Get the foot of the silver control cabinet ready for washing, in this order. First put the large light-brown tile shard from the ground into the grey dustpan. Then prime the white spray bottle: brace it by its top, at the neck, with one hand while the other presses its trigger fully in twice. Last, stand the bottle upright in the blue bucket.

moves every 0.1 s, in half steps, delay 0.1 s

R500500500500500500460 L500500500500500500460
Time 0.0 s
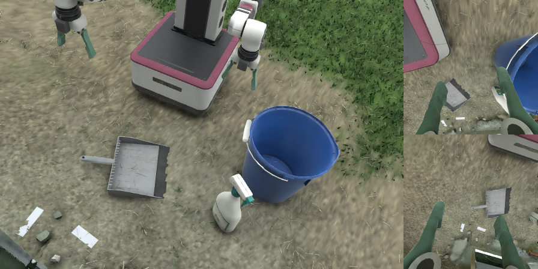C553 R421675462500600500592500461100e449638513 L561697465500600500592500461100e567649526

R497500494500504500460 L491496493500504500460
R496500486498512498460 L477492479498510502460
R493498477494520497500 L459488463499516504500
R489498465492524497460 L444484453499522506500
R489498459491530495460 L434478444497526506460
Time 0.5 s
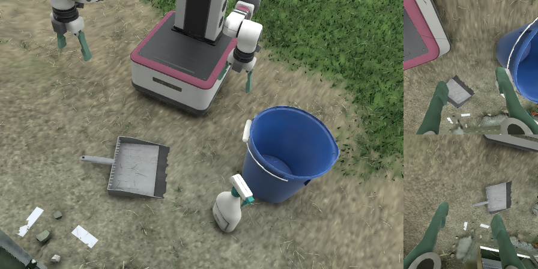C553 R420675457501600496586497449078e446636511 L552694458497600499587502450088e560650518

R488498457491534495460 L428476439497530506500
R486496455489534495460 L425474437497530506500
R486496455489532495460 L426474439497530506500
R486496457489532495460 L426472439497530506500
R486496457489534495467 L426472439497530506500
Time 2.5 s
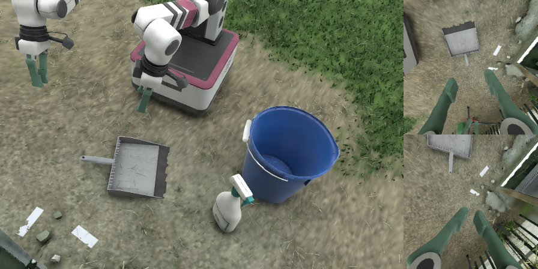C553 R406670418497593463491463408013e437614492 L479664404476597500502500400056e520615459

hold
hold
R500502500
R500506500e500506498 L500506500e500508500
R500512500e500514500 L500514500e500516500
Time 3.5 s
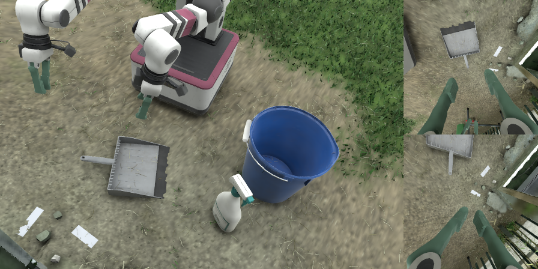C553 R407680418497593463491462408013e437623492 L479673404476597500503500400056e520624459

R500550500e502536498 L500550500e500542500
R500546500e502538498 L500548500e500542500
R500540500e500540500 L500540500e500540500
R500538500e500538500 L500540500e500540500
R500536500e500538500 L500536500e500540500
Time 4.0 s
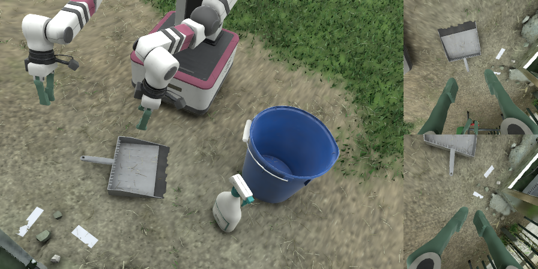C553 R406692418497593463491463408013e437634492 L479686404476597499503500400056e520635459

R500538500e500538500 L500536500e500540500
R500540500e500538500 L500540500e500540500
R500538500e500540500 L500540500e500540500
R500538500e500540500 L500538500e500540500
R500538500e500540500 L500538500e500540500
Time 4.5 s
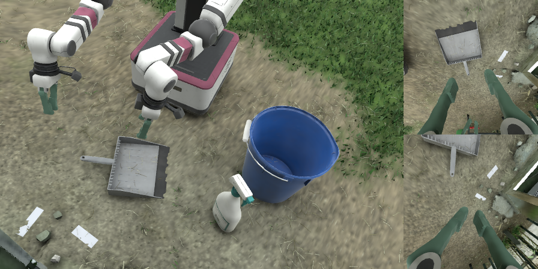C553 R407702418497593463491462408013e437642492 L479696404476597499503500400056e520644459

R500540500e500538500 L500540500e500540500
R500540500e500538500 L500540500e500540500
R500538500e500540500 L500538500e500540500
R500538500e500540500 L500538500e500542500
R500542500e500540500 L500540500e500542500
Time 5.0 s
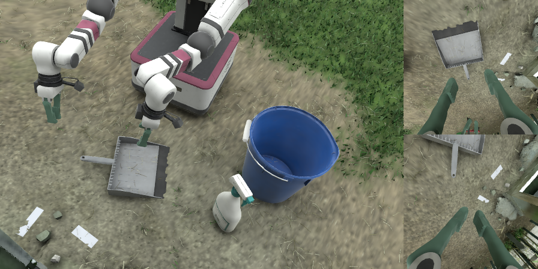C553 R407713418497593463491462408013e437654492 L479707404476597499503500400056e520655459

R500540500e500540500 L500540500e500542500
R500538500e500542500 L500538500e500542500
R500540500e500542500 L500540500e500542500
R500540500e500542500 L500540500e500542500
R500542500e500540500 L500542500e500542500
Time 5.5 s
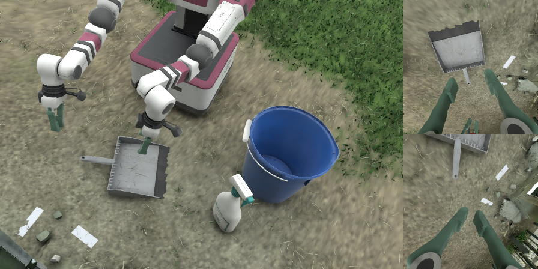C553 R407725418497593463491462408013e437665492 L479718404476597499503500400056e520667459

R500544500e500540500 L500544500e500542500
R500540500e500542500 L500540500500502500500e502542500
R500538500e500542500 L500538500e502542500
R500540500e500542500 L500540500e500542500
R500544500e500542500 L500546500e500542500
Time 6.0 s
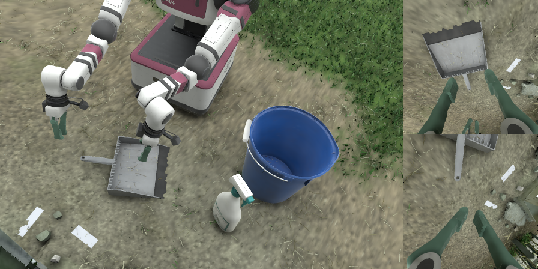C553 R406737418497593463491462408013e437679492 L479731404476597500502500400056e520681459

R500542500e500542500 L500542500e500542500
R500542500e500542500 L500540500e500542500
R500542500e500542500 L500542500e500542500
R500540500e500542500 L500542500e500542500
R500540500e500542500 L500540500e500542500
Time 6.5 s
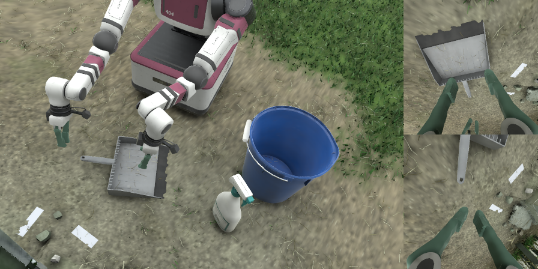C553 R406748418497593463491462408013e437689492 L479742404476597500502500400056e520690459

R500542500e500542500 L500540500e500542500
R500542500e500542500 L500542500e500544500
R500538500e500544500 L500540500e502544500
R500534500e500544502 L500534500e502542500
R500528500e500540502 L500528500e502538500
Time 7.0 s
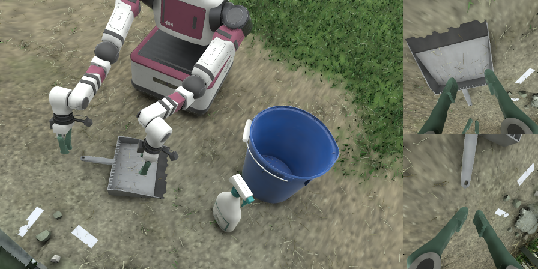C553 R407759417497593463491462408013e437701492 L479753404476597500502500400056e520702459

R500520502e500528502 L500520500e500528500
R500514500e500516500 L500512500e500516500
L500506500
L500504500
hold
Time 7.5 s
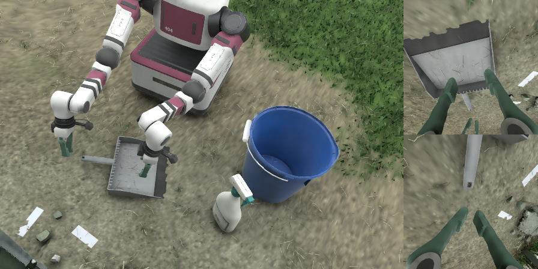C553 R407763417497593463491462408013e437707492 L479757404476597500502500400056e520708459

R500502502
hold
R500502500500500500487
R504512498498498500500
R512528496494498501500
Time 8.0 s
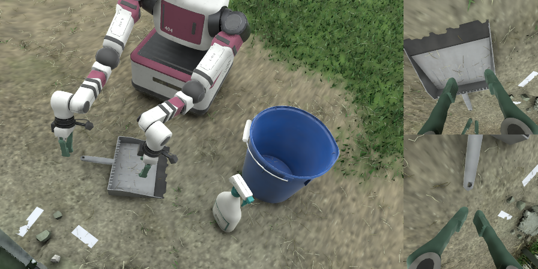C553 R407764417497593462491462408013e437708492 L479757404476597500502500400056e520708459

R520544495492498501500
R525552493492496501500
R535542493
R546524496504498499500
R556512497508498497500
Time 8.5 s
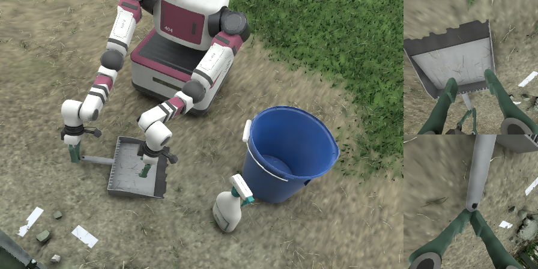C553 R415775416498591459494459409000e443710492 L479757404476597500502500400056e520708459

R562504498507498495500
R564502498507498491500
R568502497504496485500
R568500495502494482500
R564502496501492480500
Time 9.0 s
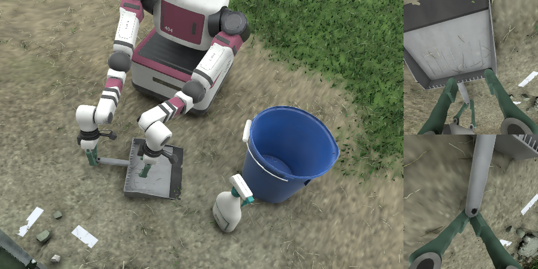C553 R432776415507593463493464407000e449710491 L479757404476597500502500400056e520708459

R558500497499492480500
R548500498500492482500
R542502499500492482500
R538500497498494482500
R534500498498494484500
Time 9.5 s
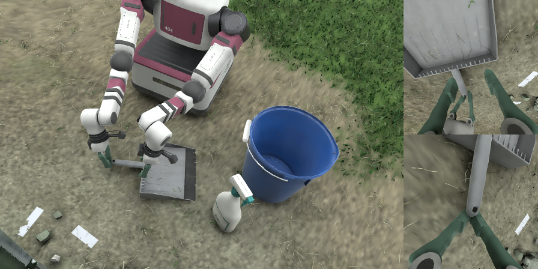C553 R447777414527589464493464407000e451708489 L479757404476597500502500400056e520708459

R530500498498494486500
R520500497499496490500
hold
hold
hold
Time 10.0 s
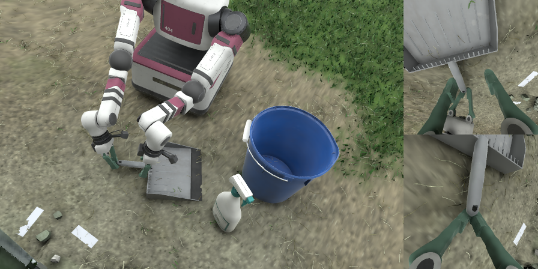C553 R451777413535587464494464407000e451704487 L479757404476597500502500400056e520708459

hold
R496500501
R480494503
R462484505
R447474513500500498500
R434464523501502494500 L498500500500500500494
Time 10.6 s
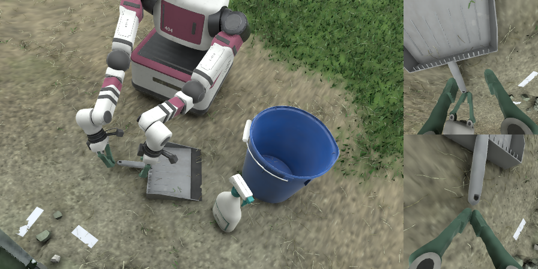C553 R444773415535586464493464407000e446708490 L479757404476597500502500400056e520708459

R432454537503504490500 L487506508499500504500
R435446547503504490500 L472514518499500508500
R436446553502504488500 L459524525497500510500
R436444555504504485500 L449528529496502513500
R438444554504504485500 L447528529496502513500
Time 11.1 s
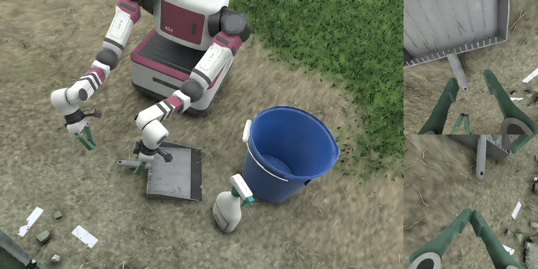C553 R425759428542583464486467407000e431716502 L471762409469595498501498400050e518712464

R440444552504502485500 L449530529498502512500
R442448548504502487500 L453532524497502510500
R447454543505504489500 L460534517499500508500
R460464533503502490500 L469532508499500504500
R475474521501502492500 L476530503
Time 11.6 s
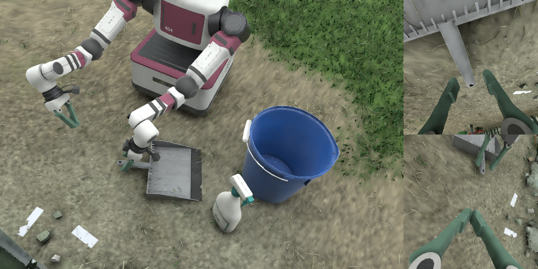C553 R411747440549580465480472406000e418714510 L459770415461592497500497400050e514712468

R487486510 L480528501
L484522500
L494512499
R500500500
hold
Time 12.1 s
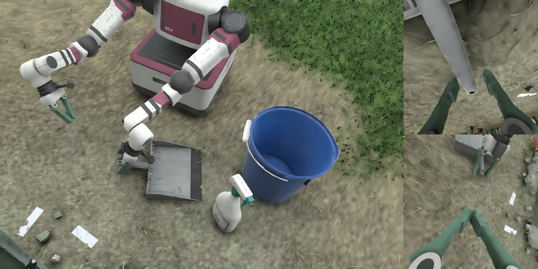C553 R409744441551579465478472406000e414712513 L456776415461592497500496400050e508702465

hold
L500500500500500500460
L500500500500500500460
L500500500500500500460
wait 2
L500498500500500500460
L500498500500500500462
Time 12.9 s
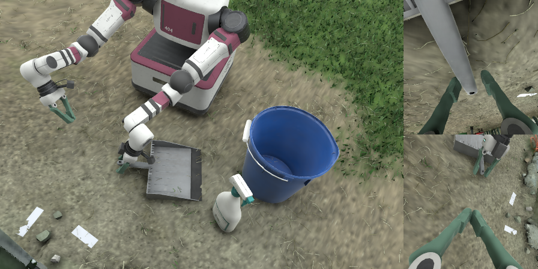C553 R409744441551579465478472406000e414712513 L456776415461592497500496400038e508702465

L500500500
hold
hold
hold
hold
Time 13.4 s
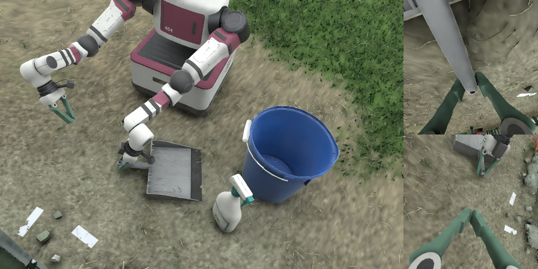C553 R409744442551579465478472406000e414712513 L456776415461592497500496400019e508702465

L502490500502500498500
L506470497501502494500
L512446496503502490500
L517428494504504485500
L521418491504506481500
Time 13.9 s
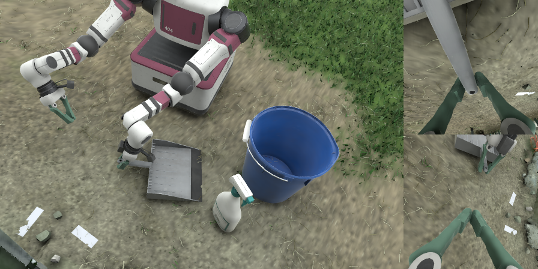C553 R409744442551579465478472406000e414712513 L457770415465594498500497400019e510705466

L525412491503506477500
L531414490503506475500
L537418487501506474500
L542420484498508472500
L548424482498510470500
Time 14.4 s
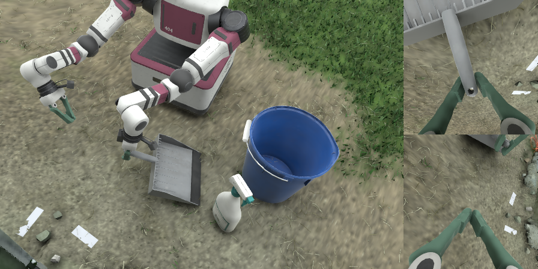C553 R409744441551579465478472406000e414712513 L464747412484599501495500400017e508697462

L554428479498510470500
L559432476498510472500
L563440476496510472500
L565446473496510472500
L557456476497508474500
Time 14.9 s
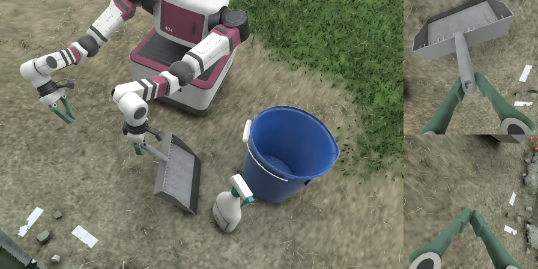C553 R409744441551579465478472406000e414712513 L480728405510599498486500401016e507684457

L546468482497506480500
L529482488498504488500
hold
L502500500
hold
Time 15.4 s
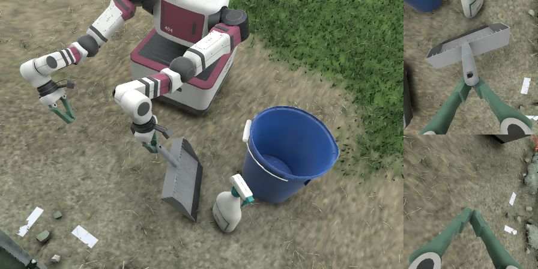C553 R409744441551579465478472406000e414712513 L490721401525597495481500402000e508678455

hold
L500500500502506500500
L502500502504514498500
L502500502505524495500
L500502502509530495500
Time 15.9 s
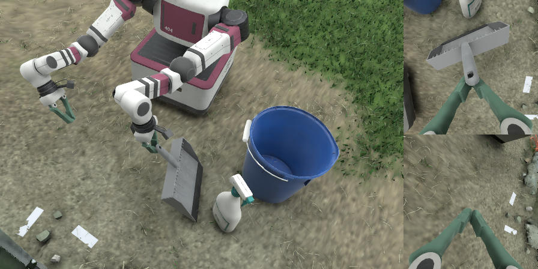C553 R409744442551579465478472406000e414712513 L490721401525597495476502403000e508678455

L500502502509532495500
L502500502509532495500
L502502504511534495500
L502500504509534495500
L502500502507532495500
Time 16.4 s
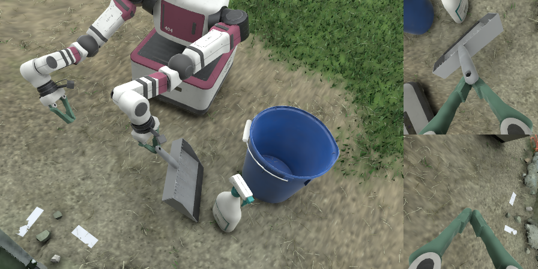C553 R409744441551579465478472406000e414712513 L491722402530595496445514417000e506676456

L502502502507528495500
L502500502508522497500
L502500500506514497526
L500500500502506500500
hold
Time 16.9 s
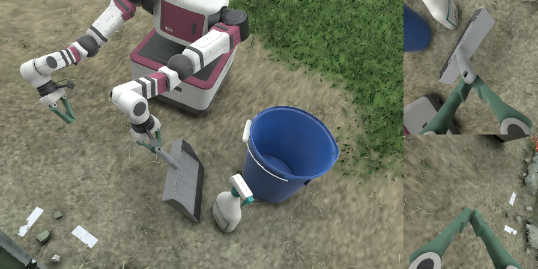C553 R409744441551579465478472406000e414712513 L491722402532595495430520432000e506676456

L500500500500500500500
hold
hold
hold
hold
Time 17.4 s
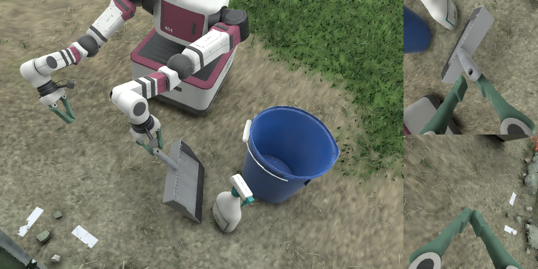C553 R409744441551579465478472406000e414712513 L491722402532595495430520432025e506676456

hold
L503498496
L507498493498500500500
L507498493
L507500493498502498500
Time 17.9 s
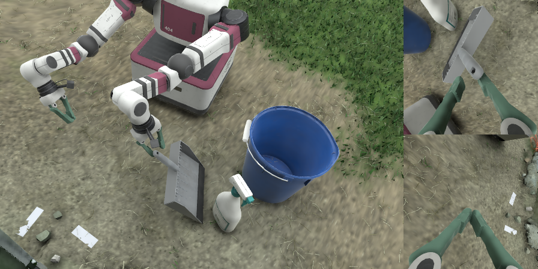C553 R409744441551579465478472406000e414712513 L492722401532595494430519432026e507677455

L507498491
L507498493498500500500
L503498496498500500500
hold
hold
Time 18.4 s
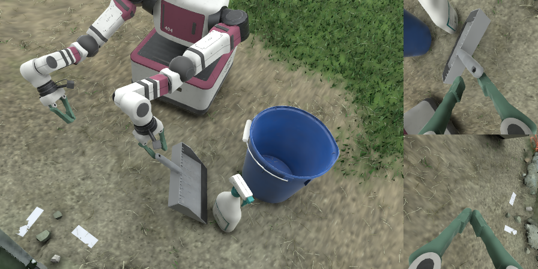C553 R409744441551579465478472406000e414712513 L493722399532594493429519432026e507677455

hold
L494506501496494502500
L488514500490488503500
L484520500486482504500
L480524501487478506500
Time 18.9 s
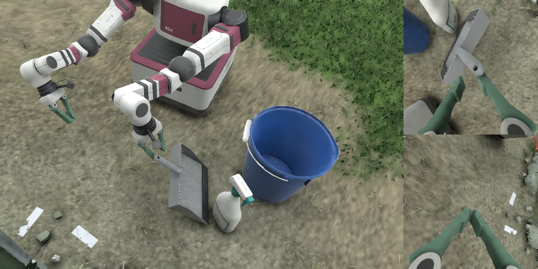C553 R409744441551579465478472406000e414712513 L492723399531595491432516428026e507679456

L478526499485478506500
L478526499483478506500
L478528499483478508500
L478530499485480510500
L476532499483482510500
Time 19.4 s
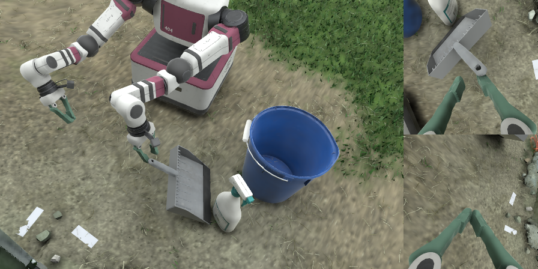C553 R409744441551579465478472406000e414712513 L485731399527595482450498413026e505684459

L471538498481484510500
L466548498479488511500
L461556497477492513500
L458562499484496518500
L458564499491500523500
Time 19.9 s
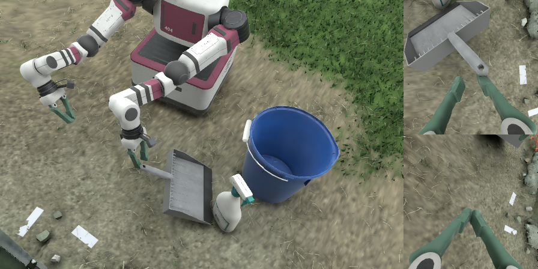C553 R409744442551579465478472406000e414712513 L476744399519593468463477410026e503692464

L460562501496502529500
L464558503500502528500
L468554502502502528500
L472552502500502528500
L474552501500502528500
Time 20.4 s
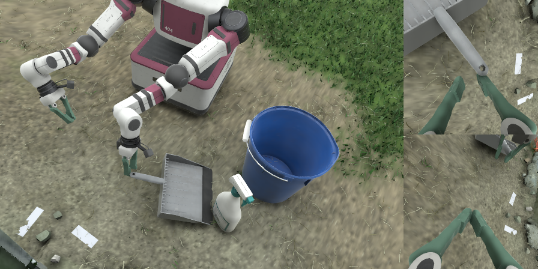C553 R409744441551579465478472406000e414712513 L466761400495594467469467411026e505699466

L476548501498502529500
L482542498495500527500
L484540500495500525500
L486534500495500523500
L488530500497500521500
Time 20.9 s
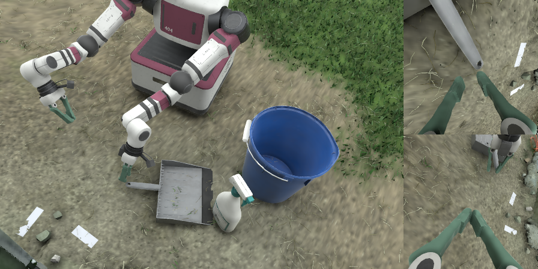C553 R409744441551579465478472406000e414712513 L461772400474590465477459412026e509706468

L490526497496500519500
L492522499496500515500
L496512501497500508500
L498502500
hold
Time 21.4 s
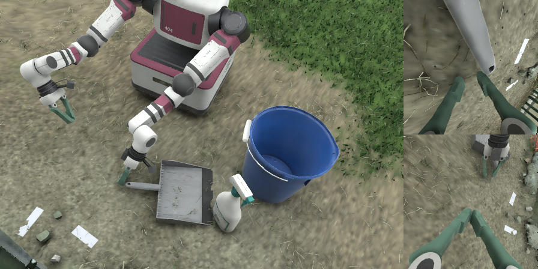C553 R409744442551579465478472406000e414712513 L459779400461584462484453413026e511709468

hold
L500490498504496503526
L500480498511492507500
L498472498515488508500
L498464498517486510500
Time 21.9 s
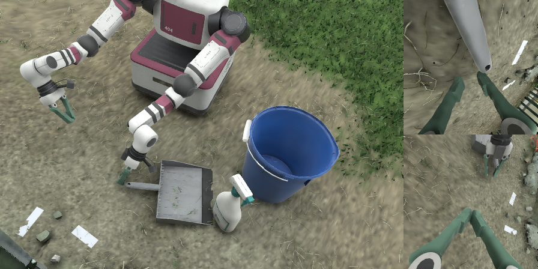C553 R409744442551579465478472406000e414712513 L458775400459585465491459409034e512710468

L503460494518486512500
L511462489517488510500
L530470480511492507500
L547482472
L547500472502500504500
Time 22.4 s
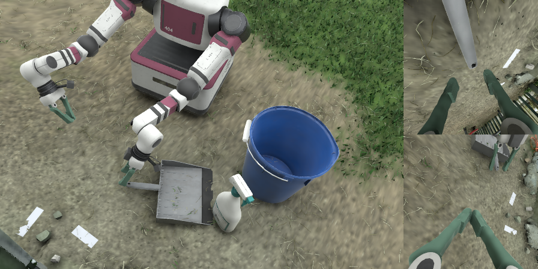C553 R409744442551579465478472406000e414712513 L464766395456585472502469405052e518712465

L535512477501502506500
L518524486499504508500
L501532494499504510500
L494532497499502510500
L496526499499502508500
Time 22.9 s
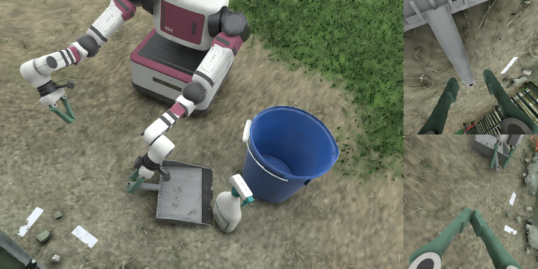C553 R409744441551579465478472406000e414712513 L468773392449581473502470405052e521710460

L498516498
hold
L500500500
hold
L500500502500500500460
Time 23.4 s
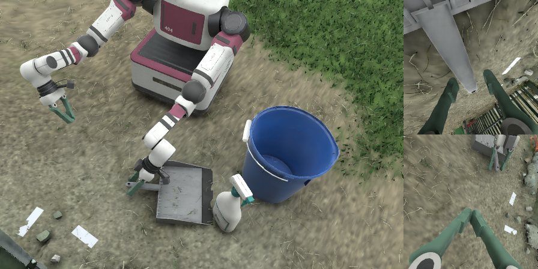C553 R409744442551579465478472406000e414712513 L468775392447580473502470405052e520708459

L500498500500500500460
L500500500500500500460
hold
hold
L500498500500500500460
